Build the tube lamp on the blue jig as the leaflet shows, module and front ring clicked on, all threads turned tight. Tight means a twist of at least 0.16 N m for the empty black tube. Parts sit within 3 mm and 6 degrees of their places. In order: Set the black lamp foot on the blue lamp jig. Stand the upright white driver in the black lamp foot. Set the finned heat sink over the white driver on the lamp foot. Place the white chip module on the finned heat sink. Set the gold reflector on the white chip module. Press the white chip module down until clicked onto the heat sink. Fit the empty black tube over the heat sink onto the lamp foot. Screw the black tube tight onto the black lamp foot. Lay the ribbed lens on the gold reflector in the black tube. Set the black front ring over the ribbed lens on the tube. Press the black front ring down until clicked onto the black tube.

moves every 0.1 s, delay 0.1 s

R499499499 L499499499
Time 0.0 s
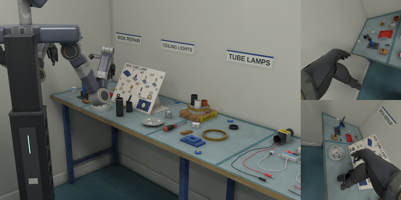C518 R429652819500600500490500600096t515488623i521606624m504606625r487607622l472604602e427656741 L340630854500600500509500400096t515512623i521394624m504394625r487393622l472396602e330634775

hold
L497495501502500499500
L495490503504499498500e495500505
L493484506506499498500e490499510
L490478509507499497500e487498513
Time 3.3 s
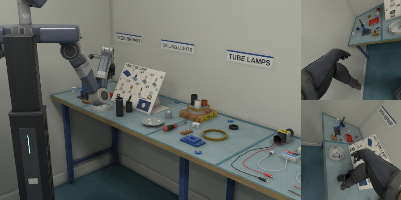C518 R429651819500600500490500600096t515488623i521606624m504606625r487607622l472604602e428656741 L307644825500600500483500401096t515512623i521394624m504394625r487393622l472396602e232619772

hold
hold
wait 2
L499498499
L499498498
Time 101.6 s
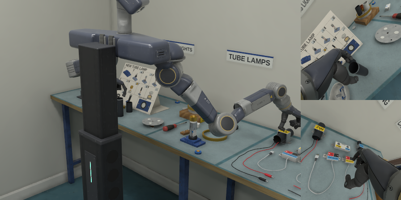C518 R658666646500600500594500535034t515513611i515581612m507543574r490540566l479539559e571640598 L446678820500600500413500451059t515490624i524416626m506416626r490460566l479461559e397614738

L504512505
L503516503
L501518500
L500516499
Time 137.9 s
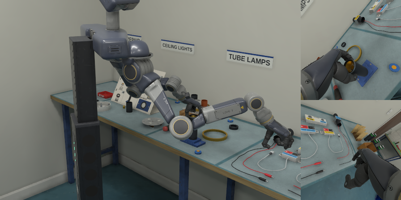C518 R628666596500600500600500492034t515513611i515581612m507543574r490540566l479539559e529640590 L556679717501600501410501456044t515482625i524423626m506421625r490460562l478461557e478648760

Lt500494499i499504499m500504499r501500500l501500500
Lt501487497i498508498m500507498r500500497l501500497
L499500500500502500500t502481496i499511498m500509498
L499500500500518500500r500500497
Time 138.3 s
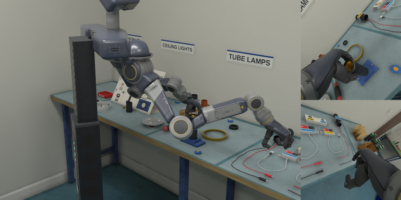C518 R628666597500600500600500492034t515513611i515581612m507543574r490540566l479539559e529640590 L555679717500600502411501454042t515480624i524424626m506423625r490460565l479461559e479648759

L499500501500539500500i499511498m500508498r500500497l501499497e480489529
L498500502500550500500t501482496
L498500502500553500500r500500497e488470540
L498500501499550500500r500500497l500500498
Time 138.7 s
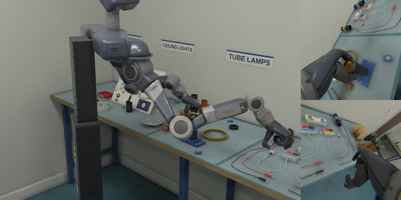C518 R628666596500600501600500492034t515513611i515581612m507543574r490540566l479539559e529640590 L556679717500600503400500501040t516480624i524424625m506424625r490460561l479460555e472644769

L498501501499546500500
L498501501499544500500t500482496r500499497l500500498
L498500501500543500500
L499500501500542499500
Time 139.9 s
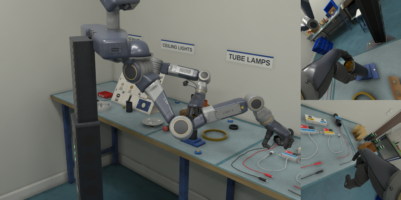C518 R628666597500600500600501492034t515513611i515581612m507543574r490540566l479539559e528640590 L556679718502600498558501581040t514479624i524425625m506424625r490457556l478458551e505617768

Lt499502500i500498500m500498500
Lt499502500i500497500m500497500
L498500501
L499500501500498500500i500499500m500499500
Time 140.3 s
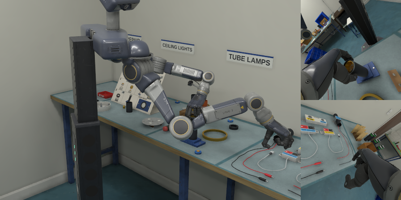C518 R628666596500600500600500492034t515513611i515581612m507543574r490540566l479539559e528640590 L556679717501600497568501574045t514483624i524423626m506422625r490459557l478459552e507616765

L499500500500482500500m500501500
L498500500500461500500e470512527
L497499502500450499500
L497498502500448499500t501499500e456515529
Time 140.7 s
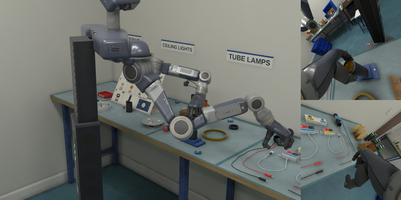C518 R628666596499600501600501492034t515513611i515581612m507543574r490540566l479539559e528640590 L556680717502600498544501590047t514484624i524422626m506421625r490459557l478459552e501619771

L498498500499450500500t501501500r500500502l501500502
L499499499499451500500e464508517
L499500499500454500500e469508512
L499500500500456500500e473517502
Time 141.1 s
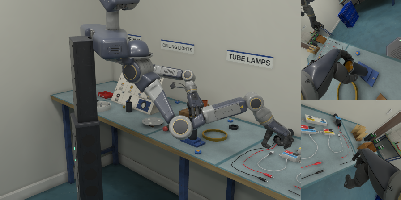C518 R628665597500600500600500492034t515513611i515581612m507543574r490540566l479539559e528640590 L555679718503600500478501598047t514484624i524422626m506421625r490459558l478459553e482624782

L499500500499457500500
L499499500499457500500m500502499
L499499500500457500500
L500499501501454500500
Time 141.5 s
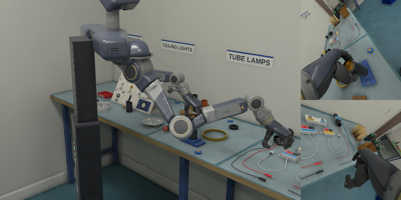C518 R628666597500600500600500492034t515513611i515581612m507543574r490540566l479539559e528640590 L555680717502600501418501557048t515484624i524422626m506421625r490459559l478459554e472632781

L501499501501450500500
L500500501500447500500m501501500
L499500501500447500500t500498500i499502500m501500501r500501505l500501504e523521460
L498500501501463500500t500495500i499506500m501499501r500501507l500502506
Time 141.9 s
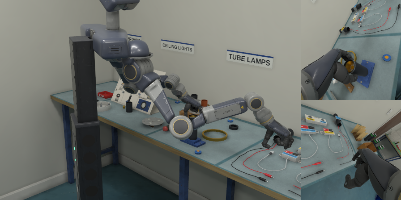C518 R628666596500600500600500492034t515513611i515581612m507543574r490540566l479539559e529640590 L556679717501600501401501486047t515484624i524422626m506422624r490459559l478459554e473646766

L498500501501484501500
L499501502501496501500t500495500i500500499
Lt501496499i500503499m500503499
Lt501489498i499507499m499506499r500500498l501499498
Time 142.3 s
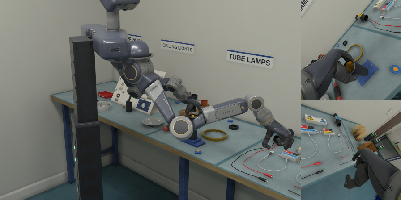C518 R628666596500600500600500492034t515513611i515581612m507543574r490540566l479539559e529640590 L556679717500600502411501454044t514482625i524424626m507421625r490460566l478461559e478649759

Lt502483497i499511499m499510498r500500497
Lt501482496l501499497
Lt502481496i499511498r500500497l501500497
Lm500508498r500500497
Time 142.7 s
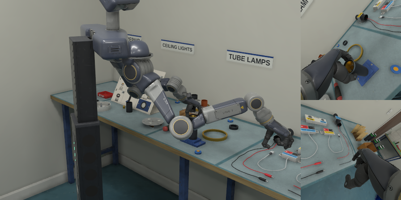C518 R628666596500600501600500492034t515513611i515581612m507543574r490540566l479539559e529640590 L556679717500600502411501454041t515480624i524425625m506424625r490460563l479460557e479649759

Lt501482496i498511498l500500498
L498500501500501500500r500500497l500500498
L498500501500515500500
L498500501500535500500r500499497l500499498e480491525
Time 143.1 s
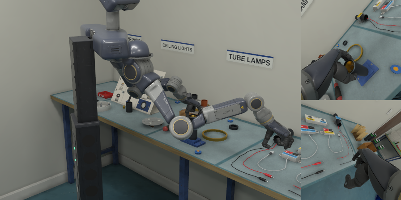C518 R628666596500600500600500492034t515513611i515581612m507543574r490540566l479539559e529640590 L556679717500600502411501455040t515480624i524425625m506424625r490460560l479460554e479649759

L498500501500547500500
L498500501500550500500e486474539
L498500501499549500500r499499498l500499498
L498501502499547500500
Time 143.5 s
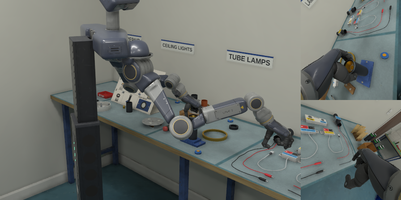C518 R628666596500600501600500492034t515513611i515581612m507543574r490540566l479539559e528640590 L556679717501600503400500506040t515480624i524425625m506424625r490459558l479459553e471642772

L498501502500545500500
L498500502500543500500
L499501502499542500500
L499501501499544500500
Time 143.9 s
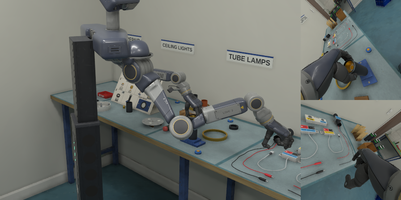C518 R628666596500600500600500492034t515513611i515581612m507543574r490540566l479539559e529640590 L555679718502600502433500574040t515480624i524425625m506424625r490458556l478459551e475627783

L499500501500547500500
L499500501500549500500
L499501500500550500500e542487478
L499501500500547500500t499482496m501508498r500499500
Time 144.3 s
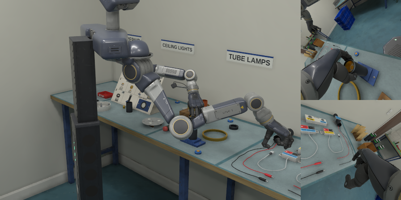C518 R628666596500600500600500492034t515513611i515581612m507543574r490540566l479539559e528640590 L556679718503600500486501599040t515480624i524425625m506424625r490458556l478459551e488623779

L499502500500542500500
L498503500500536500500e530488475
L497503501500529500500
L497503501500518500500
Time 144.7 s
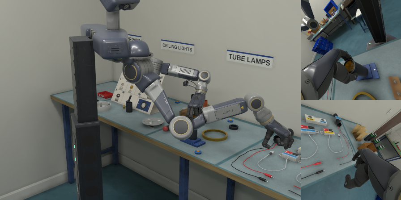C518 R628666596500600500600500492034t515513611i515581612m507543574r490540566l479539559e528640590 L556679718502600498550501586040t517480624i523425625m506424625r490458556l478459551e504618769

hold
Lt495481496
hold
hold
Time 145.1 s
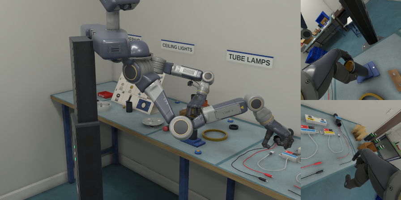C518 R628666596500600500600500492034t515513611i515581612m507543574r490540566l479539559e528640590 L556680718502600497567501574040t517480624i523425625m506424625r490457556l478459551e507616766

L498502500t495481496
L499500500500500500500
hold
Lt494481495i500510498
hold
L499499500500500500500
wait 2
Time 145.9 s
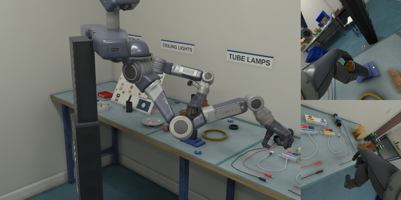C518 R628666596500600500600500492034t515513611i515581612m507543574r490540566l479539559e528640590 L556679718502600497566501575040t516480624i523425625m506424625r490457556l478459551e507616766

Lt493482495
Lt494483496
L498500500t497492498i500505499m500504499
L498502500500502500500t501500500i500499500m500499500
L498502500t500501500i500498500m500498500
Lt500502500i500497500m500497500
Lt499503500i500496500m500496500
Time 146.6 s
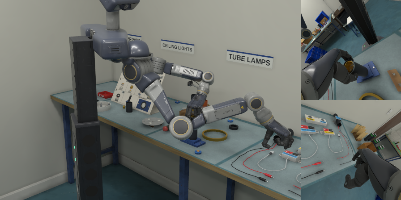C518 R628666596500600500600500492034t515513611i515581612m507543574r490540566l479539559e528640590 L556680718502600497567501574044t517482624i524424625m506422625r490457556l478459551e507616765

Lt500503500m500497500
Lm500499500
Lt500502500r500502502l500501502
Lt499502500r500502506l500502505
Lr500500505
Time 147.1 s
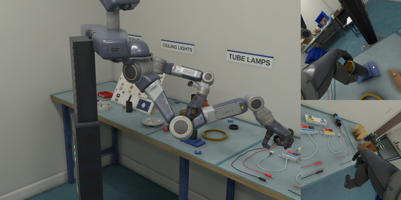C518 R628666596500600500600500492034t515513611i515581612m507543574r490540566l479539559e528640590 L556680717502600497567501574050t516485624i524420625m506420625r490458556l478459551e507617765

Lr500500503
Li500499500r500500502l501501503
Lr500500502
L498490501r500500502l501501502
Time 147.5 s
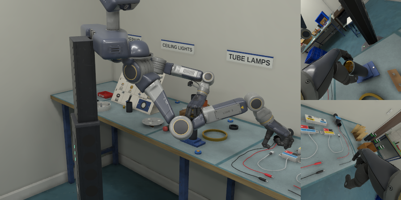C518 R628666596500600500600500492034t515513611i515581612m507543574r490540566l479539559e528640590 L556680718502600497567501574052t516487624i524420625m506420625r490459562l478461556e507616765

L498476501r500500502l501500502
L498469502500494500500r500500502
L498471503500485501500r500500502e492491515
L498477506501475501500l500499501e484495521
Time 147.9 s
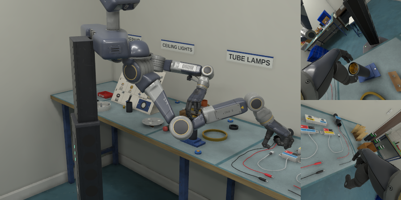C518 R628666596500600501600500492034t515513611i515581612m507543574r490540566l479539559e528640590 L556670718502600497562501578052t515487624i524419625m506420625r490459565l479462559e506614768

L498483510501468501500r500501501e475501525
L498486512500466501500e471504525
L498488512500465500500e470504523
L498489512500465501500e469503521
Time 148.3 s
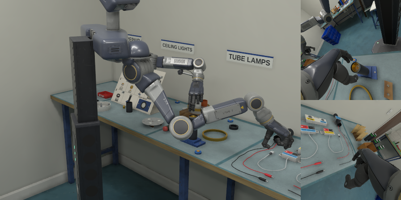C518 R628666597500600500600500492034t515513611i515581612m507543574r490540566l479539559e528640590 L555663722501600499519500598052t515487624i524419625m506420625r490460566l479461560e496613778

L497488512500465501500
L497488512500468501500
L497489512500474501500
L498493509500483501500
